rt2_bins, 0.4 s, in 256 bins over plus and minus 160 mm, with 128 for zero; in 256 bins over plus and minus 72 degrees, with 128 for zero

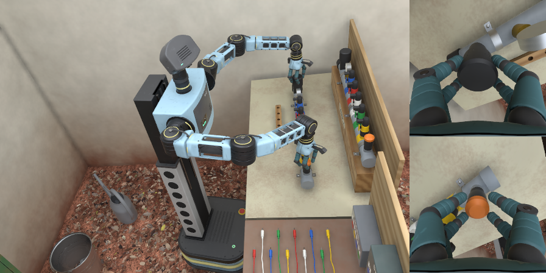R 548 -28 141, -1 -1 -100, -44 -90 1, 30, tips 18 -23 131, 19 23 131, -19 24 131, -19 -23 131. L 449 575 151, 0 0 -100, -36 -93 0, 39, tips 20 27 130, 19 -29 131, -19 -27 131, -19 28 131. Base. Camera 657 -1132 1380, -33 66 -67, 94 27 -20

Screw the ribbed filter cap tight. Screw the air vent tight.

0 128 128 127 128 128 128 199 128 132 128 128 124 128 128 125 129 128 133 128 128 128 128 128 128 128 198 128 128 128 128 128 128 128 128 128 128 128 128 128 128 128
